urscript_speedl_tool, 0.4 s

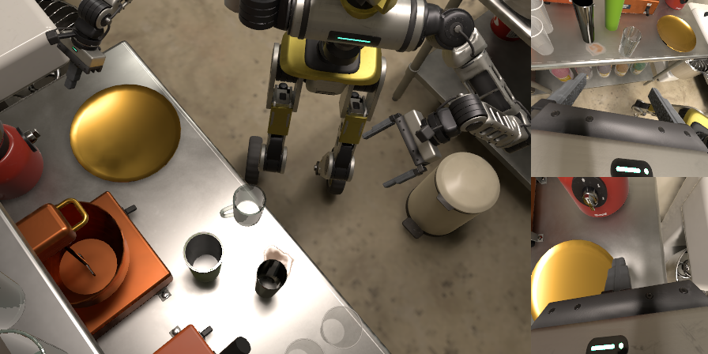R -403 1172 698, -42 79 -46, -73 0 68, 0. L 334 1031 454, -70 68 -22, -33 -4 94, 110. Camera 1277, 7 93 36, 100 -8 0

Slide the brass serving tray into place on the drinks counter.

speedl(in_tool([0.000, 0.012, 0.090, 0.00, -0.01, -0.03]), a=5) # right
rq_move(255) # right
speedl(in_tool([0.000, 0.000, 0.000, 0.00, 0.00, 0.00]), a=5) # left
rq_move(0) # left
